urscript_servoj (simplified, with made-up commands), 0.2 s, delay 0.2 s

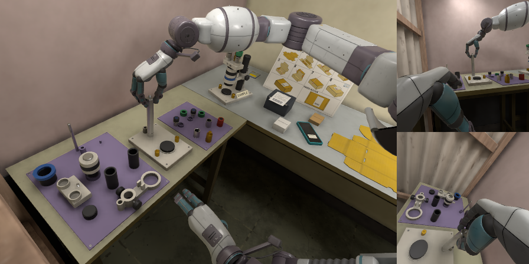R joints 116 56 -90 101 92 -51 -7, 770 -200 185, 0 1 -100, 64 77 1, 16, tips 21 38 153, 34 75 155, 9 74 155. L joints 1 12 -12 141 29 -42 9, 458 18 31, 32 -60 -73, -89 9 -46, 119, tips 21 14 152, 30 -130 154, 6 -130 154. Torso joints 421. Base. Camera 402 366 636, 22 -72 -65, -91 -39 13
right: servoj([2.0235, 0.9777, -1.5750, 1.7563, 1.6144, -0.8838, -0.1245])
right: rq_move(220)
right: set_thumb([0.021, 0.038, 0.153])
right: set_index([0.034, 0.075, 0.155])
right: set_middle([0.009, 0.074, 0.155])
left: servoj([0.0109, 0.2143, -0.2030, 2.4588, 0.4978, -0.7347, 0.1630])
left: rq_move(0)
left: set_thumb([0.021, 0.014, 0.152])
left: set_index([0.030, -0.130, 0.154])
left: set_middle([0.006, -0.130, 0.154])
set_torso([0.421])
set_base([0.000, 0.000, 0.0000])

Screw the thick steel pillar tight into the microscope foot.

right: servoj([2.0444, 0.9783, -1.6080, 1.9067, 1.1099, -0.9993, 0.7527])
right: rq_move(254)
right: set_thumb([0.023, 0.051, 0.149])
right: set_index([0.033, 0.068, 0.152])
right: set_middle([0.009, 0.068, 0.151])
left: servoj([0.0109, 0.2140, -0.2030, 2.4588, 0.4969, -0.7348, 0.1627])
left: set_thumb([0.021, 0.013, 0.152])
